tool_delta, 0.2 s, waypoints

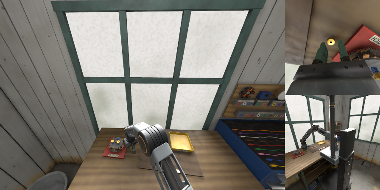R -92 728 493, 0 100 1, -86 0 -50, 33. Base. Camera 771, 0 46 89, 100 0 0

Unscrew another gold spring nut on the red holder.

R485518460500500548500 B500500500
